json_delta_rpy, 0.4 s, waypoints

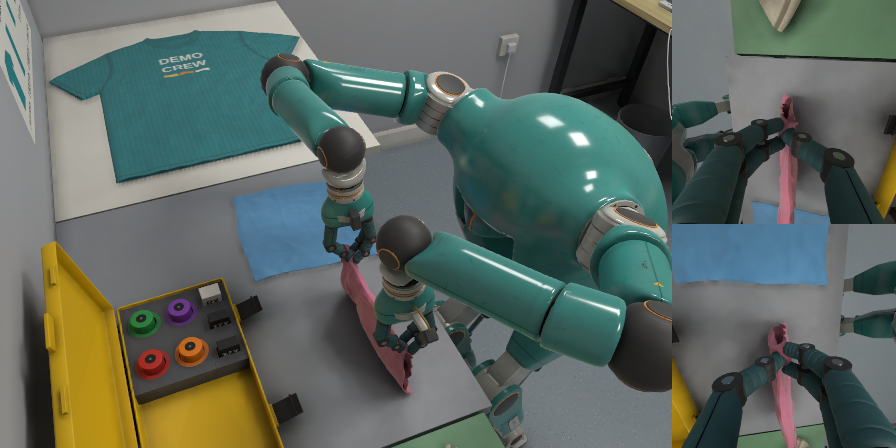R 414 -50 903, -8 3 -100, -98 16 9, 0, tips 0 -7 146, 12 5 146, -12 4 146. L 438 157 903, -9 1 -100, 99 -14 -9, 0, tips 0 6 146, 12 -7 147, -12 -5 147. Base. Camera 790 581 1689, -34 -63 -70, -88 48 0

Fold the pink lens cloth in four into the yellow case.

{"right": {"position": {"x": 30.5, "y": -5.5, "z": -13.2}, "rotation": {"roll": 0.8, "pitch": 5.5, "yaw": 0.0}, "thumb": {"thumb_x": 0.0, "thumb_y": 18.2, "thumb_z": -9.7}, "index": {"index_x": 0.0, "index_y": -12.8, "index_z": -6.3}, "middle": {"middle_x": 0.0, "middle_y": -13.3, "middle_z": -6.7}}, "left": {"position": {"x": 29.5, "y": -3.8, "z": -12.7}, "rotation": {"roll": 0.9, "pitch": 5.5, "yaw": 0.0}, "thumb": {"thumb_x": 0.0, "thumb_y": -18.8, "thumb_z": -10.1}, "index": {"index_x": 0.0, "index_y": 14.8, "index_z": -7.4}, "middle": {"middle_x": 0.0, "middle_y": 14.4, "middle_z": -7.2}}}
